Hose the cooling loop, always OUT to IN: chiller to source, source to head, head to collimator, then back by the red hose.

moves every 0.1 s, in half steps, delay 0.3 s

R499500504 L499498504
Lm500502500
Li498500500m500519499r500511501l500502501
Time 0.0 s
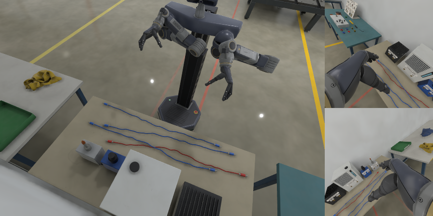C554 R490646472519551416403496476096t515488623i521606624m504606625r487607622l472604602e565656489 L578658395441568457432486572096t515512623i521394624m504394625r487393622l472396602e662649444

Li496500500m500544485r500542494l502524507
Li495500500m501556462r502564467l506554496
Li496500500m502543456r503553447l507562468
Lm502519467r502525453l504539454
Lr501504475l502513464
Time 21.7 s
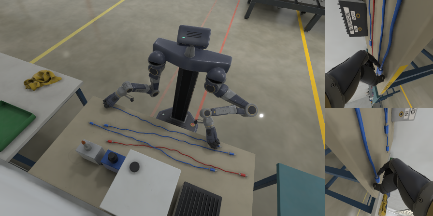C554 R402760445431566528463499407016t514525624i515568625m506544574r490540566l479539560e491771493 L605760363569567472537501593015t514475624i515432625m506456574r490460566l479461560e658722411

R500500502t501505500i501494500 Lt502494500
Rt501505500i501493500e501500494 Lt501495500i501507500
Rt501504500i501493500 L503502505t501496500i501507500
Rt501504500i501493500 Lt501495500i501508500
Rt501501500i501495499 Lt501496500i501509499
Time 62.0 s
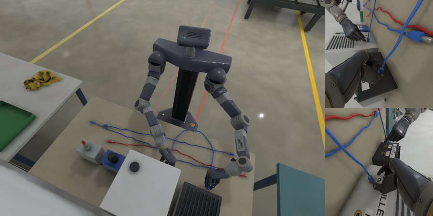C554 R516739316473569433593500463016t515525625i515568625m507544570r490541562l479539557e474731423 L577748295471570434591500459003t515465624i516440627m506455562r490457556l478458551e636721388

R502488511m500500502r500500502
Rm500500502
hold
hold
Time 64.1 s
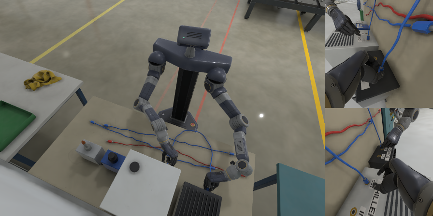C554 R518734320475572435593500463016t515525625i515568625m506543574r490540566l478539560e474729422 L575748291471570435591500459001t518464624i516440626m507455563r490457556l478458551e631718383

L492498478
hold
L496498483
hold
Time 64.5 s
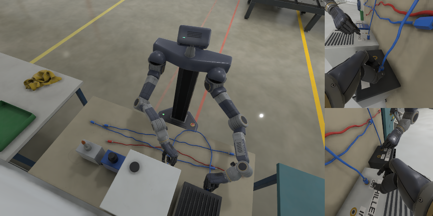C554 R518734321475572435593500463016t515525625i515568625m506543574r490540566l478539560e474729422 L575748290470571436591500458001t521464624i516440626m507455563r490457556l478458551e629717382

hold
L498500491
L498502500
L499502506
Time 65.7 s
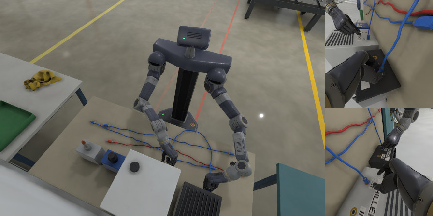C554 R518734320474572435593500463016t515525625i515568625m506543574r490540566l478539560e474729422 L575748290471570435591500459001t520465624i516441626m507455563r490457556l478458551e631718383

L498496481
L495496485
L493498486
L493500486
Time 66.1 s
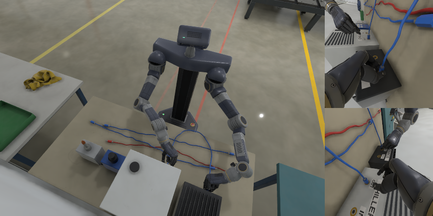C554 R518734321475572435593500463016t515525625i515568625m506543574r490540566l478539560e474729422 L575747289470571436591501458001t522464624i516441626m507455563r490457556l478458551e628717382

L495502485
L498502483
L500500482
L500498482
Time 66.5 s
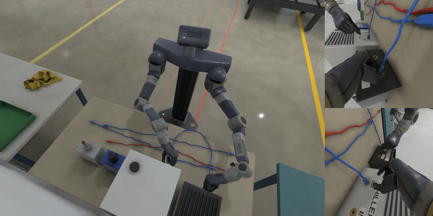C554 R518734321475572435593500463016t515525625i515568625m506543574r490540566l478539560e474729422 L574748289470571436591501458001t523464624i516441626m507455563r490457556l478458551e628717382

L498498481
L496500483
hold
hold
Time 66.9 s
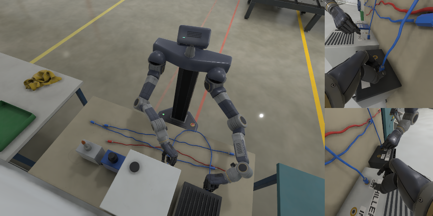C554 R518734321475572435593500463016t515525625i515568625m506543574r490540566l478539560e474729422 L574748289470571436591501458001t523464623i516441626m507455563r490457556l478458551e628717381

L498500491
L498502500
L499502506e514504509
L500500510
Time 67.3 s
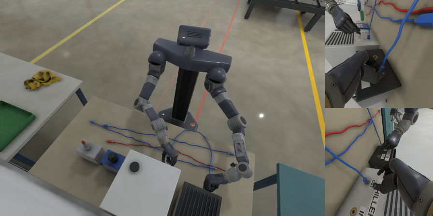C554 R518734321475572435593500463016t515525625i515568625m506543574r490540566l478539560e474729422 L574748289470570436591500458001t523464623i516441626m507455563r490457556l478458551e628717382

hold
hold
hold
L497500503t499482493i503520492
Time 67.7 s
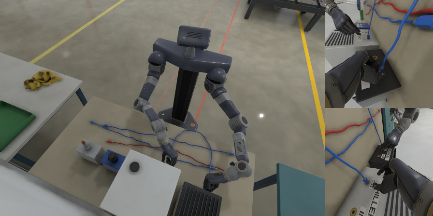C554 R518734320475572435593500463016t515525625i515568625m506543574r490540566l478539560e474729422 L575748290471570435591500459001t521465624i516442626m507455563r490457556l478458551e631718383

L498498502t501500500i500501500
Lt500501500i500499500
Lt500502500i500497500
Lt500502499i500496499
Lt498504500i499494500m500500502r500501502l500501501
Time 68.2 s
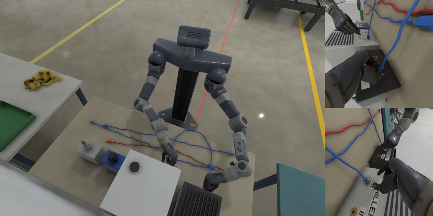C554 R518734320475572435593500463016t515525625i515568625m506543574r490540566l478539560e474729422 L575748290471570435591500459004t522467624i515441626m507455563r490457556l478458551e631718383

L501498506498498502500t495504500i499496500m500502506r500503503l501502505
L504498511496496501500m500501504r500501505l500501504
L506498511496494501500t496500500m500501507r500501503l501502504
L504498511496494501500r500499505l500501504
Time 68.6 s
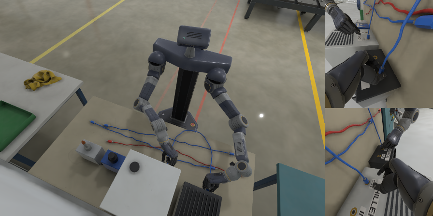C554 R518734320475572435593500463016t515525625i515568625m506543574r490540566l478539560e474729422 L574748290471570434591500460010t521470624i515436626m507455564r490458557l478459551e632718384

L500500508m500500505r500501505l501501504
Lt499500500r500501505
Lm499500502
Ll500500501
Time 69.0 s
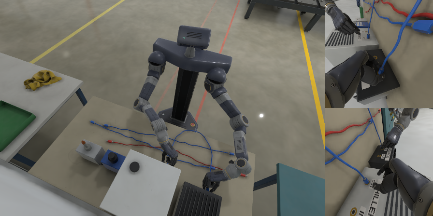C554 R518734320475572435593500463016t515525625i515568625m506543574r490540566l478539560e474729422 L576748292473567431593500463011t516471624i515434626m507457571r490459562l478461557e635721387

Lt500497500i501506499
Lt500496500i501507499m500500501
Li501506500
Lt499497500i500504500
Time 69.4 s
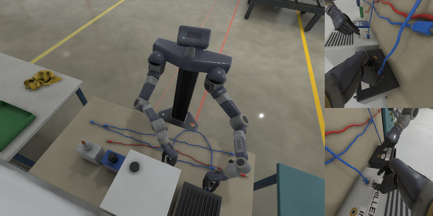C554 R518734320475572435593500463016t515525625i515568625m506543574r490540566l478539560e474729422 L576748292473567431593500463010t515471624i515435626m506457573r490460566l479461559e635721387

Lt500501500i500501500
Lt501488496i502513495m500500499r500500499l500500499
Lt503475490i505525488m500500497r500500497l501500497
Lt504466484i507533482
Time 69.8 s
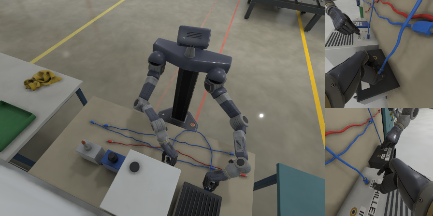C554 R518734320475572435593500463016t515525625i515568625m506543574r490540566l478539560e474729422 L576748292473567431593500463005t515468624i516440626m506457574r490460566l479461559e635721387

Lm500500497r500500497
Lm500500497r500500497l501499497
Lm500500497
Lm500500497r500500497
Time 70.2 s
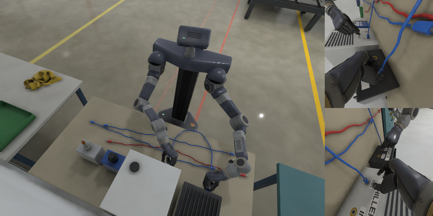C554 R518734320475572435593500463016t515525625i515568625m506543574r490540566l478539560e474729422 L576748292473567431593500463002t516466623i516442625m506456571r490460563l479461557e635721387

Lm500500497r500500497l500500498
hold
L498496500m500500497r500499497l500500498
L497494497
L494494490m500500497l500499499
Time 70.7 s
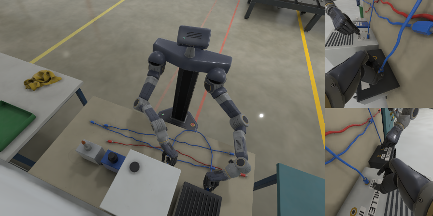C554 R518734320475572435593500463016t515525625i515568625m506543574r490540566l478539560e474729422 L576748292473567431593500463002t515466623i516442625m506456567r490460559l479460553e635721387

L493496484
L494496482m500499498r499499499
L494496480
L494498480r499499499l500499499
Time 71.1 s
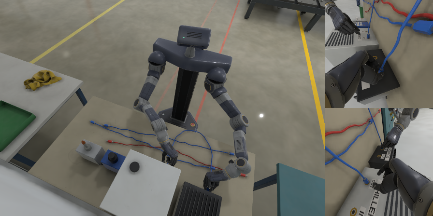C554 R518734321475572435593500463016t515525625i515568625m506543574r490540566l478539560e474729422 L575748291473568432593500463001t517466623i516442625m506456565r491459557l479460552e633720386

L496498483
L497496485496498501500
Lr500498499
hold
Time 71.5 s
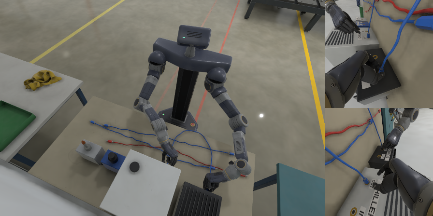C554 R518734320475572435593500463016t515525625i515568625m506543574r490540566l478539560e474729422 L575748290472568432593500462002t518465623i516442625m506455563r490458556l478459551e632719384

hold
L497498493
L498498500
L499498506
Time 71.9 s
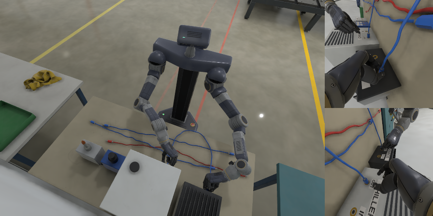C554 R518734321475572435593500463016t515525625i515568625m506543574r490540566l478539560e474729422 L575748290472568432593500462002t518465623i516442625m506455563r490457555l478458551e632720384

L500498510
hold
hold
hold
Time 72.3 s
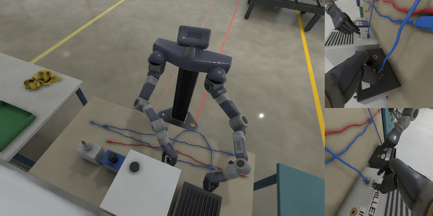C554 R518734320475572435593500463016t515525625i515568625m506543574r490540566l478539560e474729422 L575748290472567431593500463002t517466623i516442625m506455563r490457555l478458551e634721386

hold
Le484518499
Lt504467485e476530499
Le474530498
Le474526498
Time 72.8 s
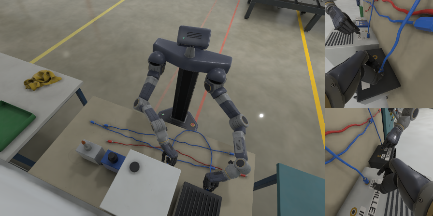C554 R518734320474572435593500463016t515525625i515568625m506543574r490540566l478539560e474729422 L575748290473567431593500463002t516466623i516442625m506455563r490457555l478458551e633723386

hold
hold
Lt504468485i506530484
R498496508504502499500 L499498506t502484494i503515494
